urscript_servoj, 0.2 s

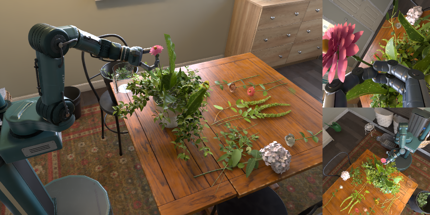R joints 31 -66 6 122 81 -53 85, 598 2 365, 90 -33 -27, -42 -54 -73, 0, tips 0 -6 109, 10 3 110, -10 0 108. Torso joints 646. Camera 300 -785 858, 27 70 -66, 93 -36 0
servoj([0.5423, -1.1541, 0.1037, 2.1223, 1.4174, -0.9254, 1.4802])
rq_move(255)
set_thumb([0.000, -0.006, 0.109])
set_index([0.010, 0.003, 0.110])
set_middle([-0.010, 0.000, 0.108])
set_torso([0.646])

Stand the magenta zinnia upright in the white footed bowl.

servoj([0.5422, -1.1544, 0.1047, 2.1230, 1.4172, -0.9257, 1.4816])
set_thumb([0.000, -0.002, 0.106])
set_index([0.010, -0.002, 0.107])
set_middle([-0.010, -0.002, 0.107])
